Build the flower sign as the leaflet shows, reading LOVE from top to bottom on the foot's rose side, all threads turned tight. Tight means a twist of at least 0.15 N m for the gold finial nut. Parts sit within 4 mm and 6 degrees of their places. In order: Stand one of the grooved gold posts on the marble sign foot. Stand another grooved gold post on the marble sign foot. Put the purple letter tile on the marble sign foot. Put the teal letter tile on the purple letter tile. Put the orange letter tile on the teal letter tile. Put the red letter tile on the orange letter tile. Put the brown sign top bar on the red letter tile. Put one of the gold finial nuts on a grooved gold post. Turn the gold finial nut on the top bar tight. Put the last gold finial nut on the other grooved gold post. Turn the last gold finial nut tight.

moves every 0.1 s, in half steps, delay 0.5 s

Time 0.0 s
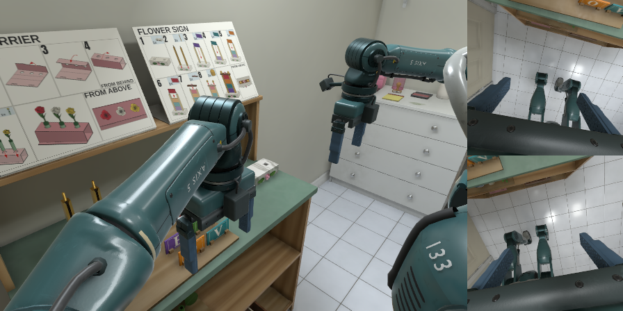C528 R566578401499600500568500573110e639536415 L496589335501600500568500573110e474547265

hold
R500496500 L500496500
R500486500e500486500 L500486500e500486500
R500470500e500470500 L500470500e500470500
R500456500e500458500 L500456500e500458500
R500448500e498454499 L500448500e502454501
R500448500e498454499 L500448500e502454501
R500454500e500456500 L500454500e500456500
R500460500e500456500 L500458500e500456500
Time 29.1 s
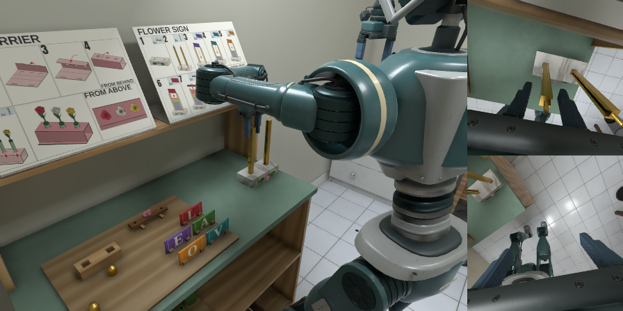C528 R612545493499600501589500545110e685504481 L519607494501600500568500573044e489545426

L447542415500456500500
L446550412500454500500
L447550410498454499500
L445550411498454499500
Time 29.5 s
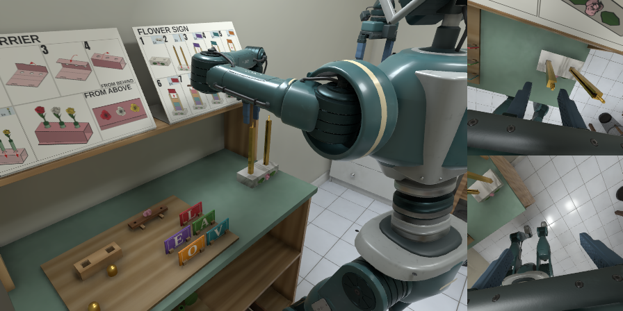C528 R612545493499600501589501545110e685504481 L517594492501600500565499576044e487538423

L446550412500456500500
L446548412500456500500
L446548412500454500500
L446548412500454500500
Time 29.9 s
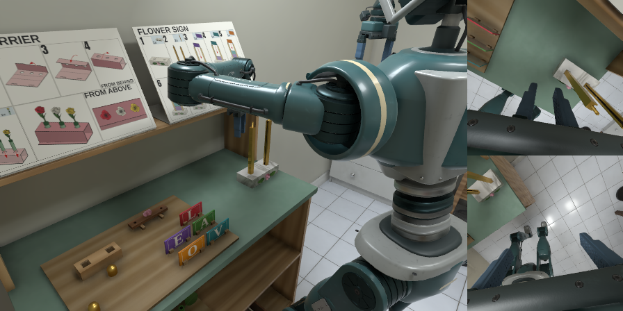C528 R612545493499600501589501545110e685504481 L505602473500600501535499594028e476540407

L448550413500456500500
L447550410498456499500
L446548412500454500500
L445548411500454500500
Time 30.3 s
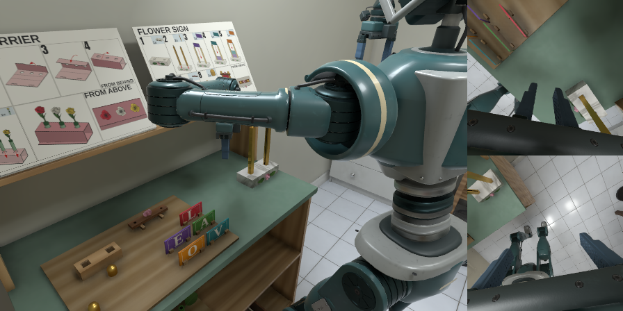C528 R612545493499600501589501545110e685504481 L496611457500600501507499600028e470545387

L447550410500454500500
L446550409500456500500
L448548413500456500500
L451546419500458500500
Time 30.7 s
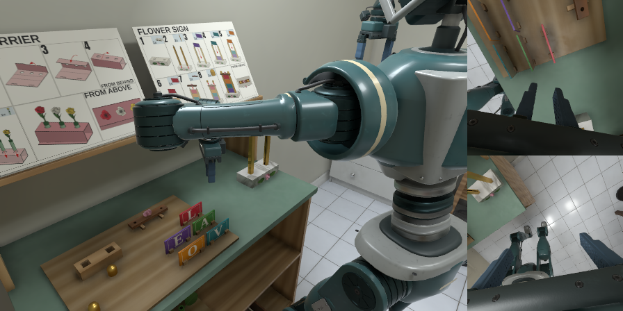C528 R612545493499600501589501545110e685504481 L483622436501600501470500596028e469548367

L462542437500468500500
L477536464500482500500
L491528483500492500500
L498514496
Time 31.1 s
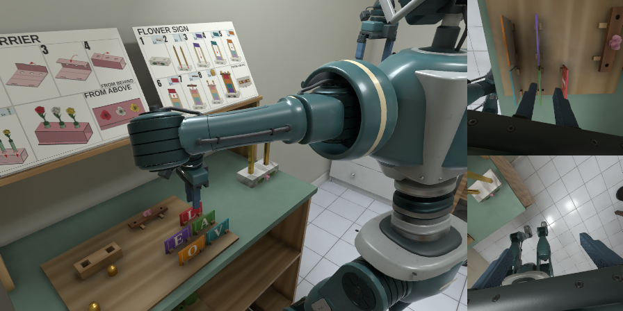C528 R612545493499600501589501545110e685504481 L472633418500600501441499581028e473548350

hold
hold
hold
hold
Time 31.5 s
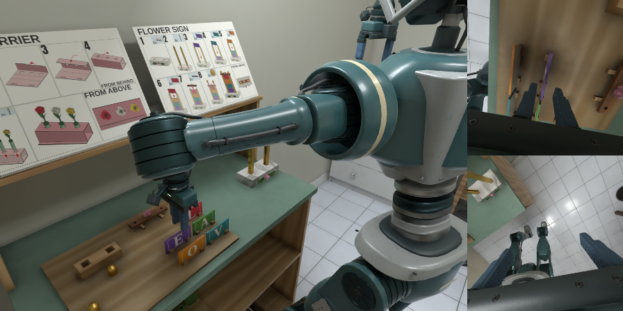C528 R612545493499600501589500545110e685504481 L465641407500600501426499567028e476547343

hold
L502500501
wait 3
L498510496498498499500
L494518494
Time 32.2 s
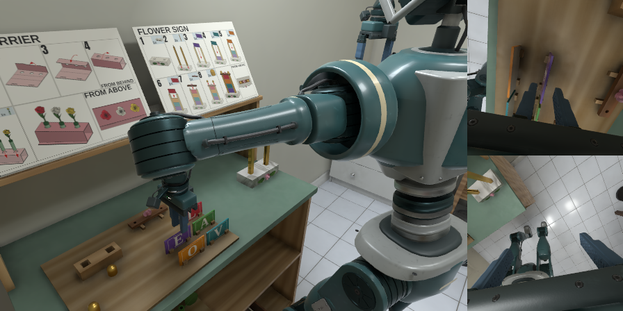C528 R612545493499600501589500545110e685504481 L465642407500600501426499567028e475547343

L496524495
L499522497
L500514500
hold
hold
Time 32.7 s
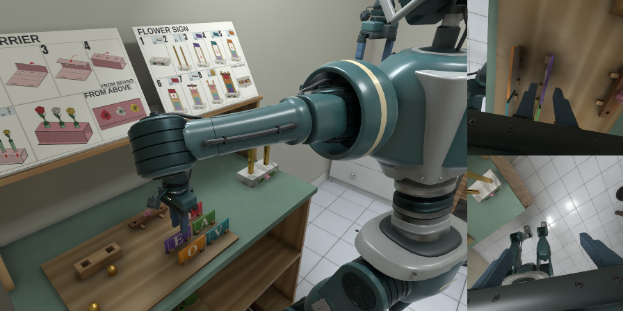C528 R612545493499600501589500545110e685504481 L465643406501600501425500566028e475548344

L500500500500500500472
hold
hold
hold
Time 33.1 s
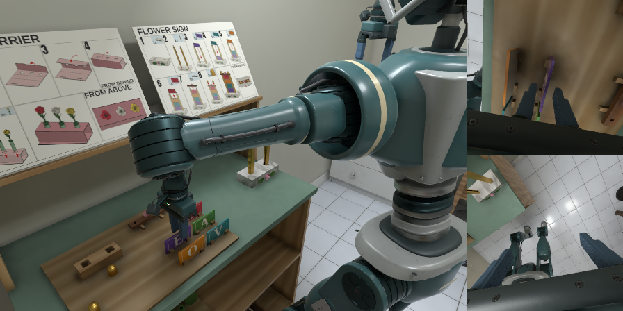C528 R612545493499600501589500545110e685504481 L464647406501600500425500566028e475549346

hold
hold
hold
hold
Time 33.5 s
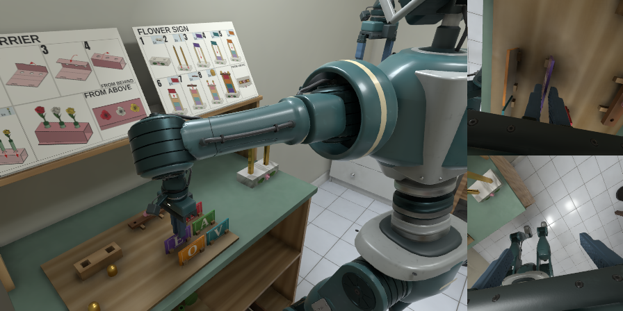C528 R612545493499600501589500545110e685504481 L464647406501600500425500566008e475549346

L504482498
L510464494
L531448486
L553442484
L558442519
L554448563
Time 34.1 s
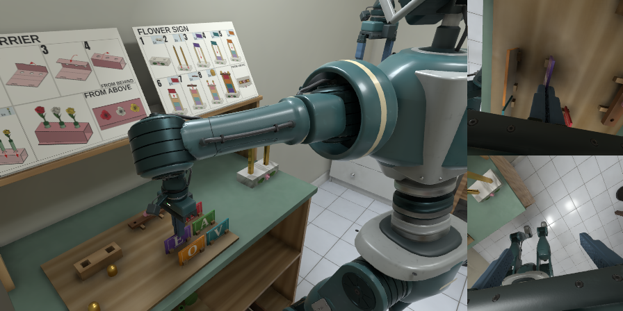C528 R612545493499600501589500545110e685504481 L464647406501600500425500566003e475549346

L552452587
L550454590
L550452590e470502582
L552452591e473496588
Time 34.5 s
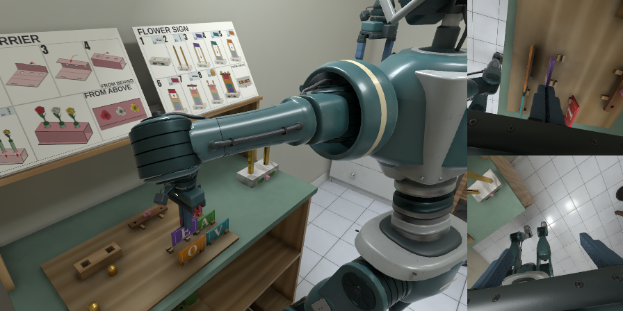C528 R612545493499600501589500545110e685504481 L472636404500600501425500566003e478546339

L550452590e478490591
L551452589
L549450588
L551452589
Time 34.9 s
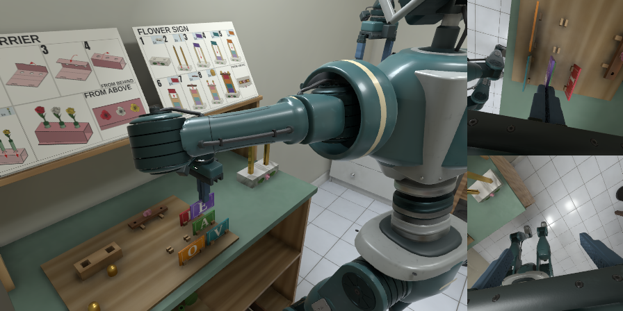C528 R612545493499600501589500545110e685504481 L481627419501600500425500567003e474548348

L551452589
L553452590500502500500
L551452589
L551452589
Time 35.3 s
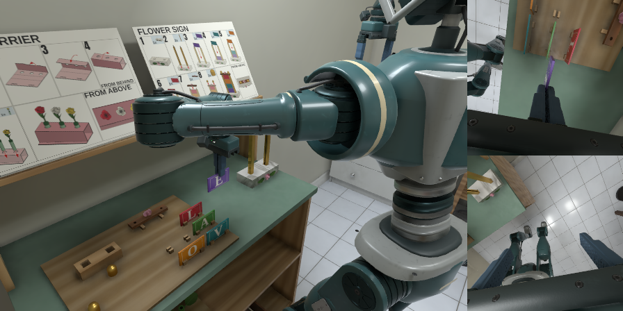C528 R612545493499600501589500545110e685504481 L493615439501600500425501567003e469546368

L551452589
L549452588e540474592
L551452589e546472588
L550452590502502501500e553474585
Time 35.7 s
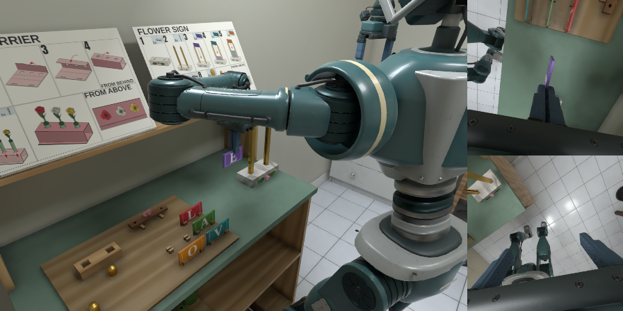C528 R612545493499600501589500545110e685504481 L504605458501600499426501567003e470544389

L551452589e559478582
L550452586e566478579
L548456582e568482571
L543464575e569484565
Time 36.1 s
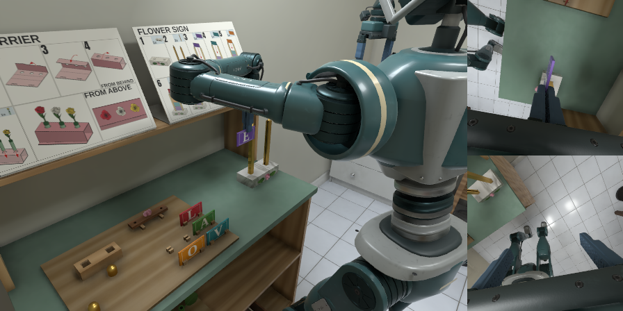C528 R612545493499600501589500545110e685504481 L514595476500600499426501567003e477540409

L527492550e546496540
L510516522e517506514
L500522504
hold
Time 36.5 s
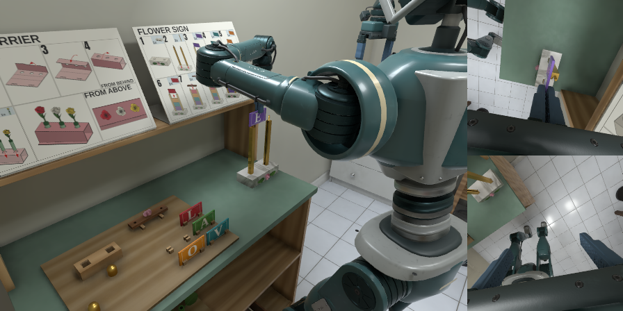C528 R612545493499600501589500545110e685504481 L525585494500600499427501568003e490535426

hold
hold
L501504503496500502500
L500510504494500503500
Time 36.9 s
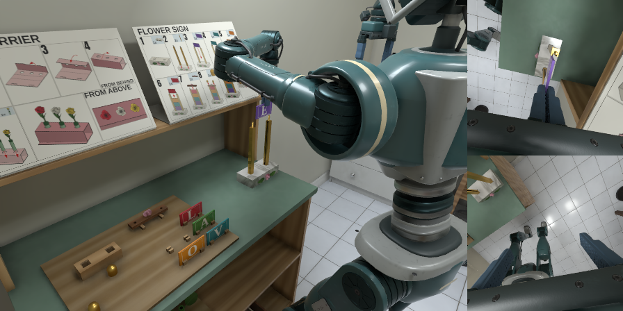C528 R612545493499600501589500545110e685504481 L530584503500600500427500568003e500533435

L496516507494502503500
L490520510
L493520508499500502500
L498520503
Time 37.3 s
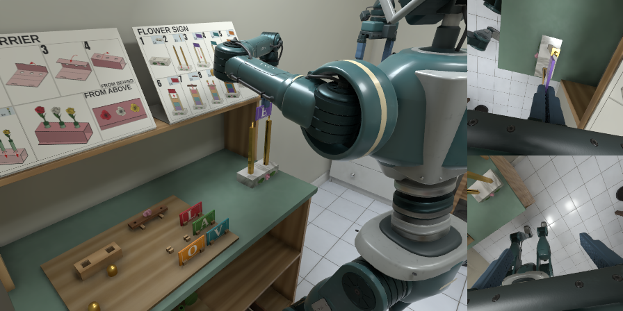C528 R612545493499600501589500545110e685504481 L530585503500600500427500568003e499534435

L501522503
L500526500503500499500
L497532498505500496500
L496540495507500492500
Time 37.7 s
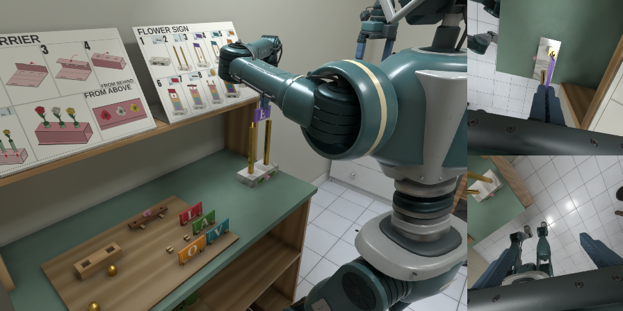C528 R612545493499600501589500545110e685504481 L529588505498600496427501569003e502535437

L498560496
L498580499
L500592500
L500594500
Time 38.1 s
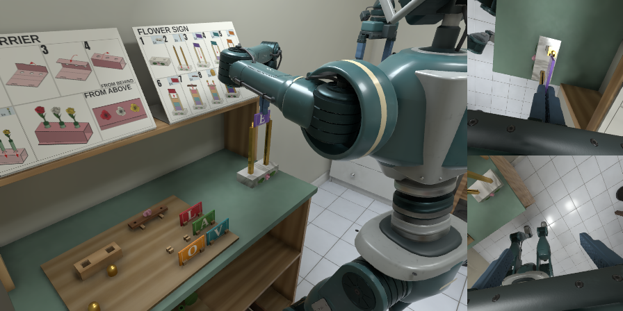C528 R612545493499600501589500545110e685504481 L529592505498600497427501568003e502537438

L500594500
L500592500
L500588500
L500580500
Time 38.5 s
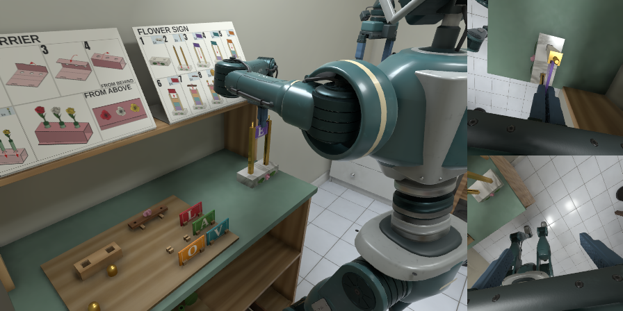C528 R612545493499600501589500545110e685504481 L528607505501600499427501568003e499544436

L501562498
L500538500
L502518501
hold
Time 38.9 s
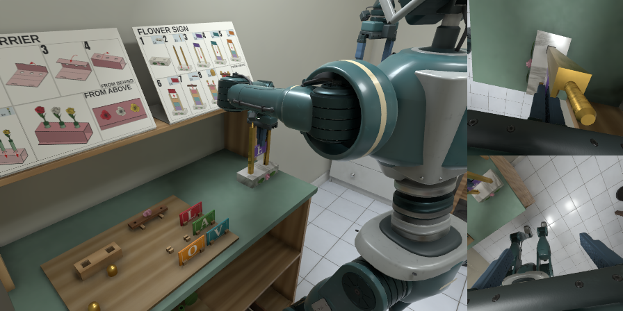C528 R612545493499600501589500545110e685504481 L528627505501600499427501568003e501554437

L500500500
hold
hold
hold
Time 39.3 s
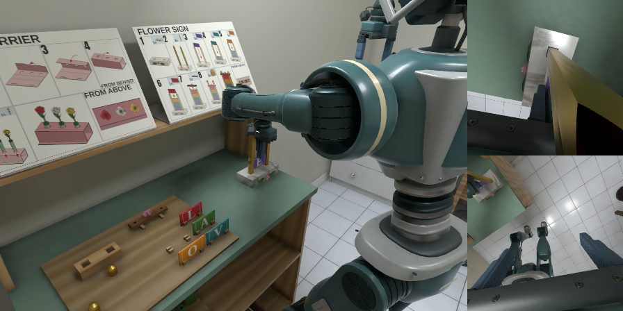C528 R612545493499600501589500545110e685504481 L528638505501600500427501568003e504561437

L500500500500500500525
hold
hold
hold
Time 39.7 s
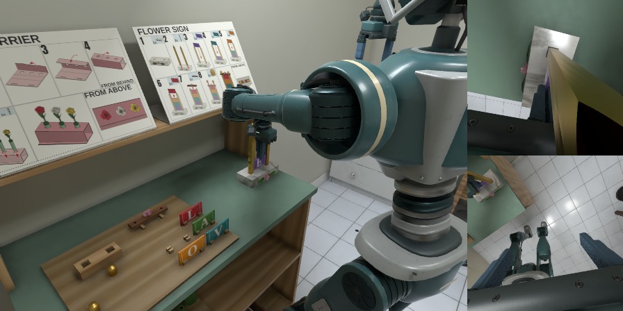C528 R612545493499600501589500545110e685504481 L528638505501600500427501568003e504561437

hold
hold
L500490500
L500472500
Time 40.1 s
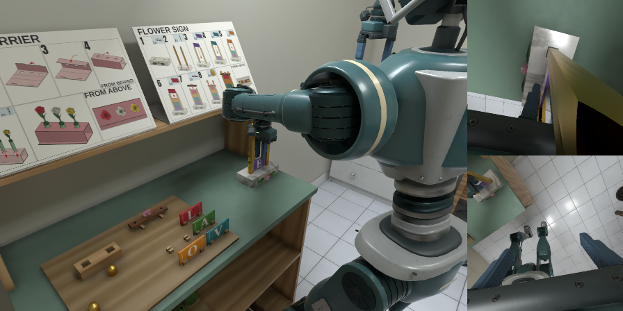C528 R612545493499600501589500545110e685504481 L528638505501600500427501568022e504561437

L500448500
L500428500
L500414500
L500410500
L500410500
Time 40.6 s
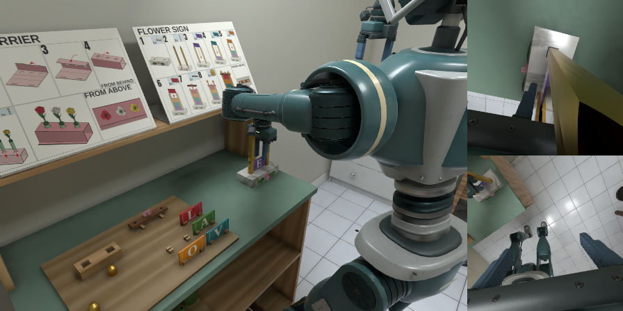C528 R612545493499600501589500545110e685504481 L528637505501600500427501568028e504561437

L499410502
L500410500
L500410500
L495416488
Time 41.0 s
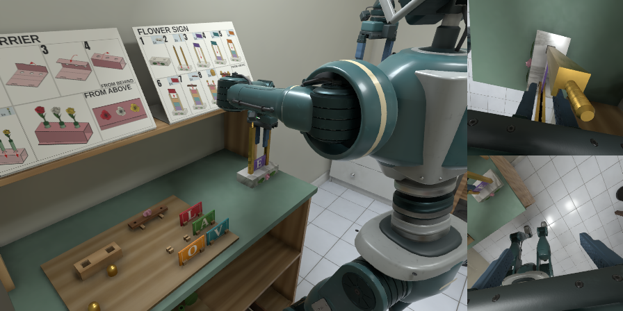C528 R612545493499600501589500545110e685504481 L528622505501600500427501568028e501554436

L486430464
L474458437
L466488414e431486426
L461512402
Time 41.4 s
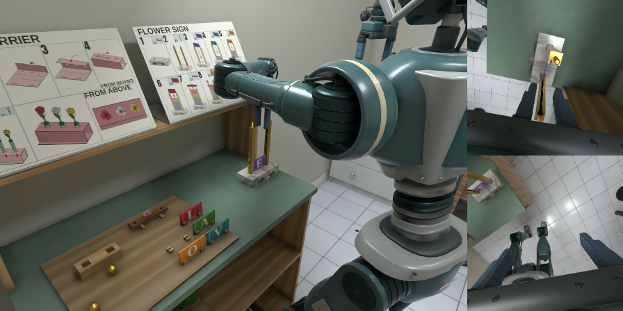C528 R612545493499600501589500545110e685504481 L528603505501600500427501568028e499545436

L460526397500498500500
L460534401
L462544405
L465554409
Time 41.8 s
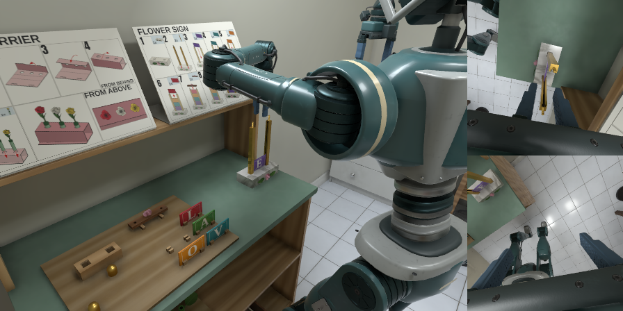C528 R612545493499600501589501545110e685504481 L525590496501600500427501568028e493538430

L466560410
L465562411
L466564414
L466566414
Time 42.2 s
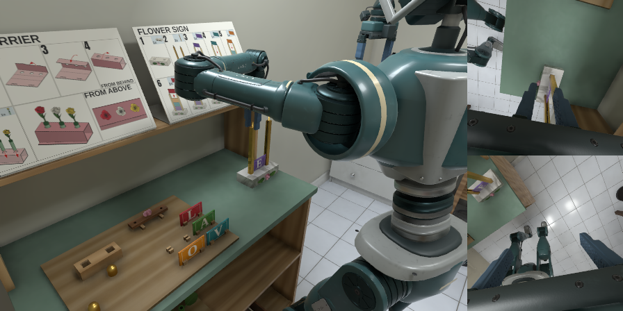C528 R612545493499600501589501545110e685504481 L516596475501600501426500568028e479538412

L466566414
L466564414
L466562414
L466562414
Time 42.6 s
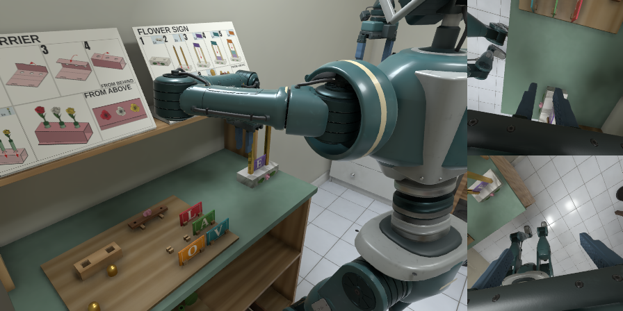C528 R612545493499600501589501545110e685504481 L509608456501600501426500568028e472544394

L467564412
L469562418499498502500
L469560420
L476552441
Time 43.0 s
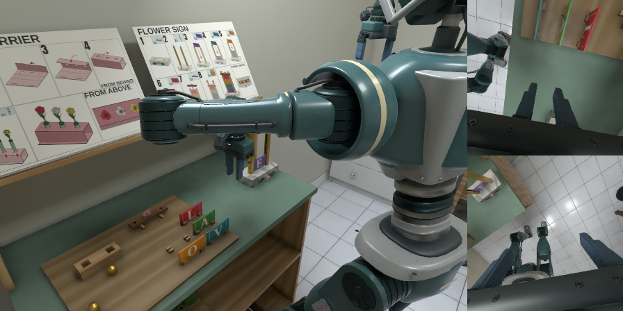C528 R612545493499600501589501545110e685504481 L503620441501600501426500568028e469549376

L486542464
L495528485
L498512496
hold
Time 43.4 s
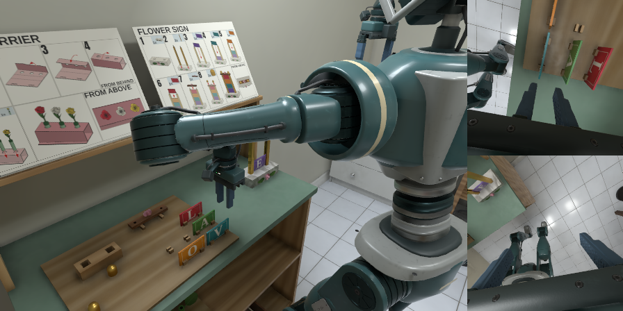C528 R612545493499600501589501545110e685504481 L495635421500600500426500567028e471550358

L500500500
hold
L500506500
L500516500
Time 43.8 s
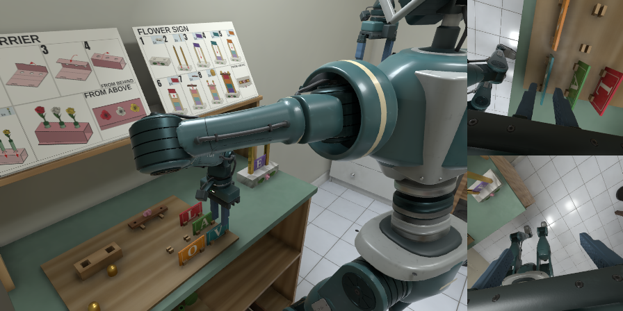C528 R612545493499600501589500545110e685504481 L493642414500600500426500567028e472551352

L498524499
L498524499
L500518500
hold
hold
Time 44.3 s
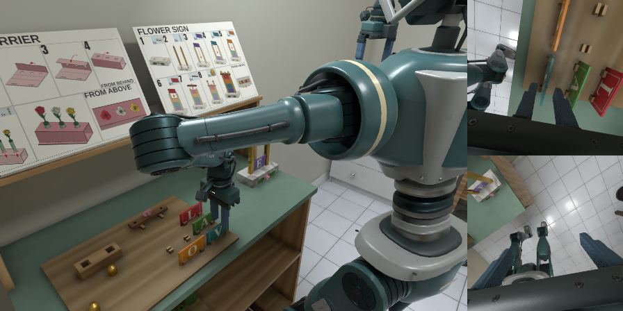C528 R612545493499600501589500545110e685504481 L492643414500600500426500567028e472551352

hold
L500500500500498500472
hold
hold
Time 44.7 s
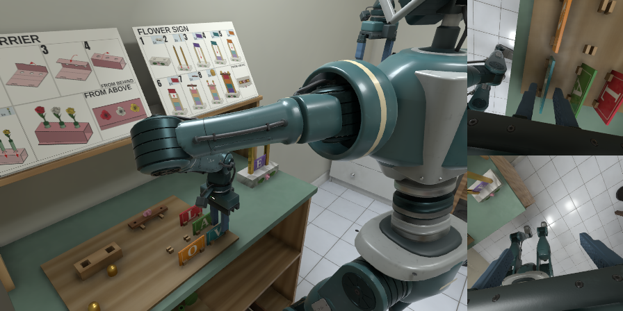C528 R612545493499600501589500545110e685504481 L492648414500600500426500567028e472552354

hold
hold
hold
hold
hold
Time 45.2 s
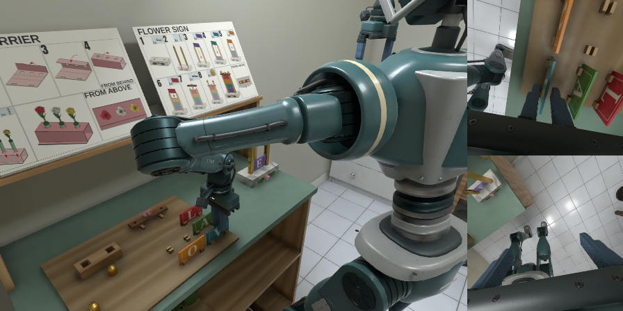C528 R612545493499600501589500545110e685504481 L492648414500600500425500566014e472552355

L500482500
L501462503
L508440523
L519432548e491488527
L529432570
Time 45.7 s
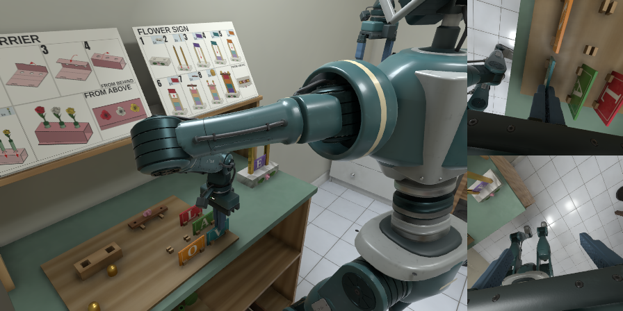C528 R612545493499600501589500545110e685504481 L492648414500600500425500566003e472552355

L533438583
L537442588
L538442591500502500500
L538442591
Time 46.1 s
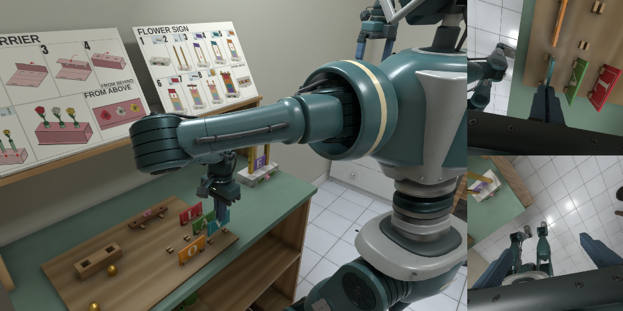C528 R612545493499600501589500545110e685504481 L493639417500600500425500566003e472551353

L536442590e503482596
L538442591e509476597
L537444588
L537444588
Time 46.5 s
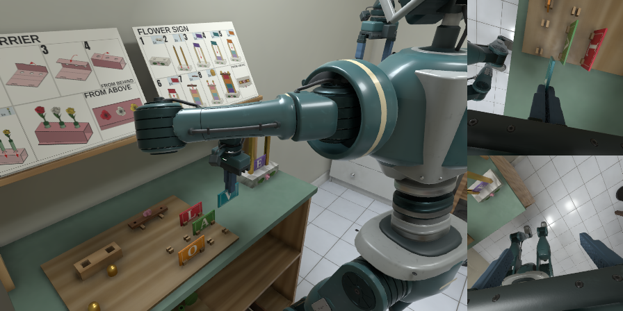C528 R612545493499600501589500545110e685504481 L501626434500600500425500566003e470550367

L537442588
L536442590501502498500
L538442591
L537444588
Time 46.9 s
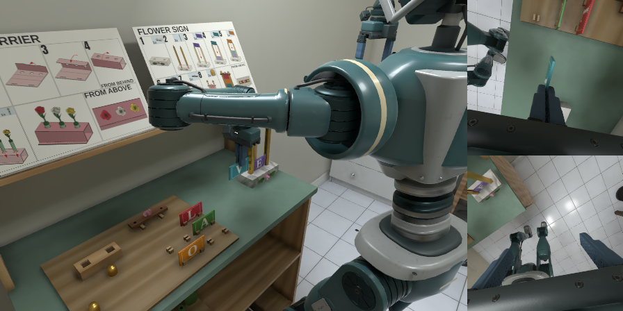C528 R612545493499600501589500545110e685504481 L509614453500600499426500567003e470546387

L537442588
L536442590
L537442588
L535446584
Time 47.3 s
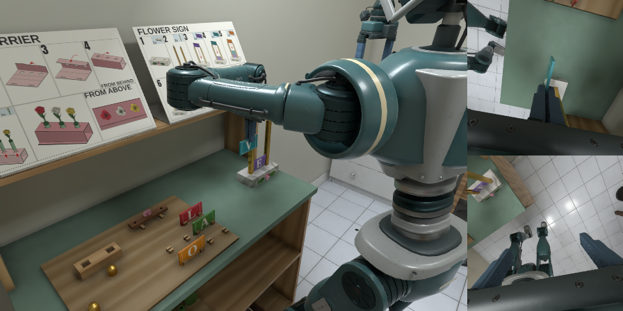C528 R612545493499600501589500545110e685503481 L516602471501600499426501568003e476542406

L531456575
L520486550502502501500
L509514524
L501520505
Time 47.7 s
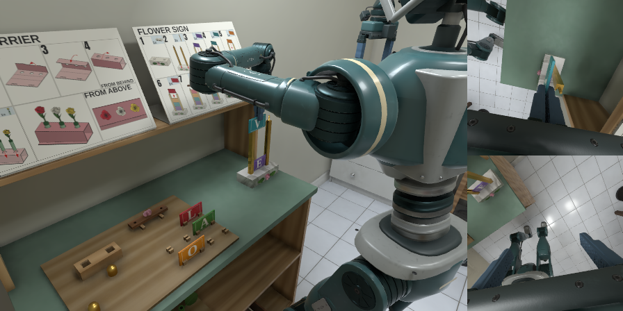C528 R612545493499600501589500545110e685503481 L524590490501600499427501568003e486538423

hold
L500502500
hold
hold
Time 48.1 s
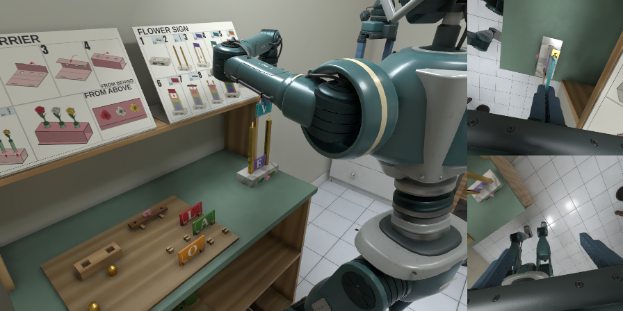C528 R612545493499600501589500545110e685503481 L530583503501600500427501569003e499534435

L500506500495500504500
L501514503492498507500
L495518509
L489520512498500503500
L491520508
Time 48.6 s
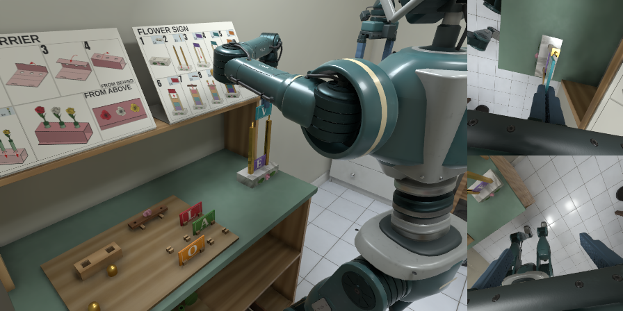C528 R612545493499600501589500545110e686503481 L530585503501600500427500568003e499535435

L500520504
L502522501
L500526500501500498500
L497532498505500496500
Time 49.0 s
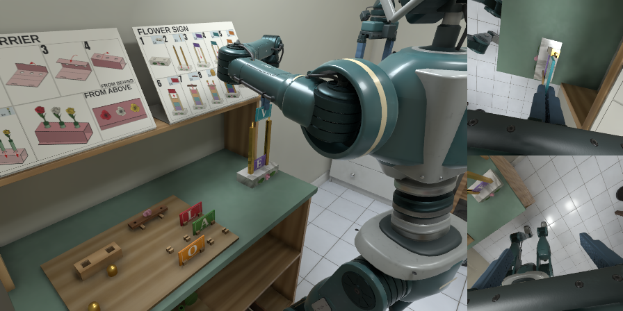C528 R612545493499600501589501545110e686503481 L530588504498600496427501568003e502536437

L496540495507500492500
L498560496506500494500
L498578499
L500590500
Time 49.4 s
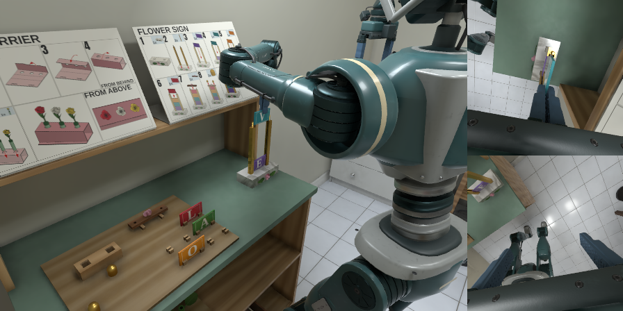C528 R612545493499600501589500545110e686503481 L529591505497600496427500568003e503538438

L500592500
L501588498
L501578498
L500560500
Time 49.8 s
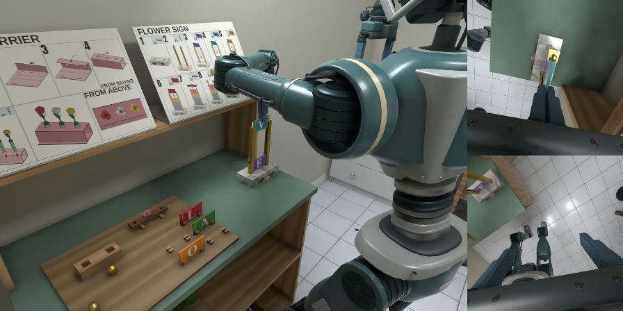C528 R612545493499600501589500545110e686503481 L528601505501600500427501568003e499543436

L500540500
L500518500
hold
L500502500
